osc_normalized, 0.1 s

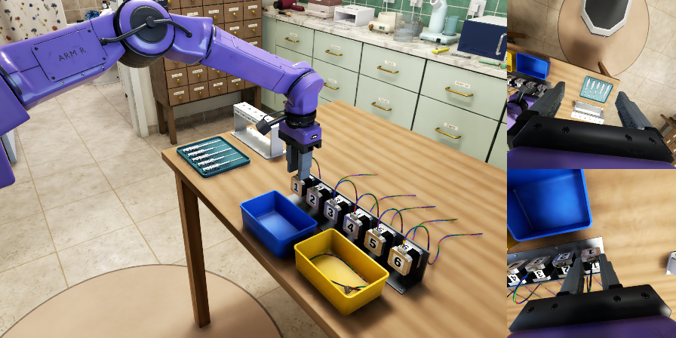R 658 -322 96, 3 0 -100, 15 99 0, 30. L 462 -60 382, 0 0 -100, 0 100 0, 94. Camera 59 -841 578, 57 64 -52, 74 -67 -1

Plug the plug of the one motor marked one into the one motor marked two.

[0.000, 0.000, 0.000, 0.000, 0.000, 0.000, 0.36, 0.000, 0.000, 0.000, 0.000, 0.000, 0.000, -1.00]
